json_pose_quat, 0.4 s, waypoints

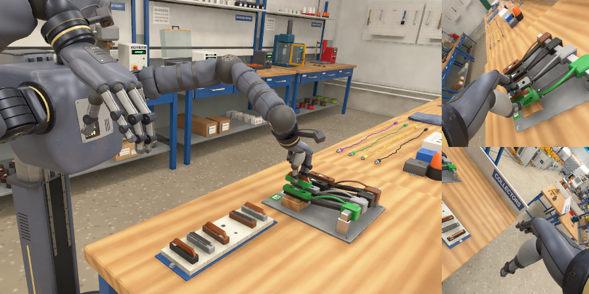R 437 -303 1224, 0 0 -100, 100 0 0, 96, tips 15 -12 123, 21 106 124, 4 106 125, -13 107 122, -28 104 102. L 650 242 981, 2 1 -100, -35 -94 -2, 15, tips 15 -30 124, 24 -60 125, 6 -60 125, -10 -43 56, -22 -42 51. Base. Camera 765 -707 1392, -34 88 -34, 92 38 6
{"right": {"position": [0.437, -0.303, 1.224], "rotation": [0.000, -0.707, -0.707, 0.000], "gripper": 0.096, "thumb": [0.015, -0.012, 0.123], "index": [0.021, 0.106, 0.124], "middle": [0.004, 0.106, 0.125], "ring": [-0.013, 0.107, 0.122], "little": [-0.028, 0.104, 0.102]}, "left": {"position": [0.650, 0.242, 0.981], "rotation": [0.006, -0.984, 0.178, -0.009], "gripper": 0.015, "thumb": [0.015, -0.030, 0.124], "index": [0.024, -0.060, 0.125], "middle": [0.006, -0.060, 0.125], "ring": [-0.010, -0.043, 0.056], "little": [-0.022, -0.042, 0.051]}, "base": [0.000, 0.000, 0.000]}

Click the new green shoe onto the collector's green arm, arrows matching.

{"left": {"position": [0.651, 0.243, 0.970], "rotation": [0.004, -0.986, 0.169, 0.001], "gripper": 0.000, "thumb": [0.017, -0.051, 0.117], "index": [0.022, -0.048, 0.121], "middle": [0.005, -0.050, 0.120], "little": [-0.021, -0.042, 0.051]}}
